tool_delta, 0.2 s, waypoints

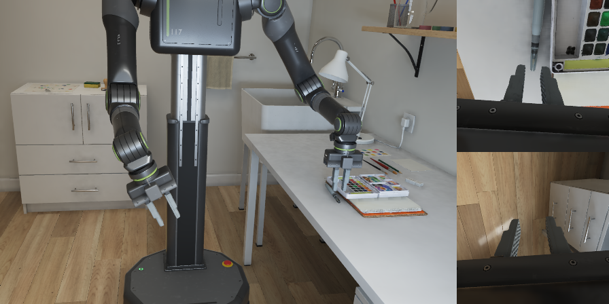R -128 489 966, 41 91 12, 87 -42 25, 34. L 384 507 1267, 0 100 0, 100 0 7, 20. Camera 562, 2 31 95, 100 -5 0

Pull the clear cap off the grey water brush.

R500500500500500500499 L500500525501500500500
